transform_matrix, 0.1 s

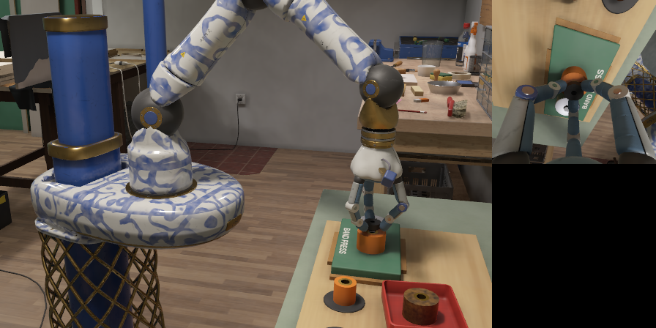R 539 19 90, 1 0 -100, -100 -1 -1, 25, tips 0 -21 145, 18 10 145, -18 9 145. Base. Camera 805 -899 502, -48 82 -31, 86 50 0
matrix: 0.008 -1.000 0.007 0.539 -1.000 -0.008 0.000 0.019 0.000 -0.007 -1.000 0.090; gripper: 0.025; thumb: 0.000 -0.021 0.145; index: 0.018 0.010 0.145; middle: -0.018 0.009 0.145
base: 0.000 0.000 0.000

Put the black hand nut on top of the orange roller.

matrix: 0.224 -0.974 0.007 0.540 -0.975 -0.224 0.002 0.020 0.000 -0.007 -1.000 0.092; gripper: 0.026; thumb: 0.000 -0.023 0.145; index: 0.019 0.010 0.145; middle: -0.018 0.010 0.145
